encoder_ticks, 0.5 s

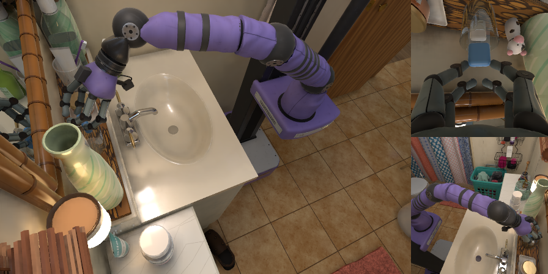R joints 82 48 -37 46 -127 -55 50, 41 -785 1115, 18 -69 -70, 97 25 0, 35, tips 18 -25 146, 18 26 147, -18 12 143, -18 -13 143. Torso joints 465. Camera 448 -684 1629, -42 28 -86, 40 91 11
2981,2590,1631,2566,607,1421,2618,35,18,-25,146,18,26,147,-18,12,143,-18,-13,143,465

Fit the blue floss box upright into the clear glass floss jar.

2966,2606,1632,2603,604,1461,2620,20,18,-15,144,18,12,143,-18,12,143,-18,-13,143,465
